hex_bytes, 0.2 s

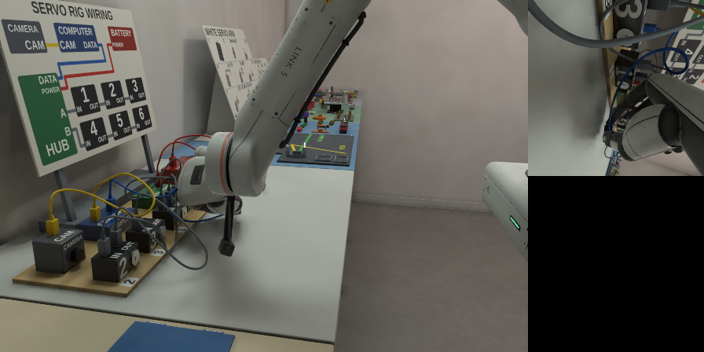R -63 310 859, 38 51 77, -90 1 44, 0, tips 27 60 175, 32 87 178, 8 53 98, -14 52 85, -30 52 79. Base. Camera 344, 0 28 96, 100 -1 0

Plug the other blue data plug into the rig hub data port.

800800800800800800FF2813800801800800800800800800800800800800800800800800800
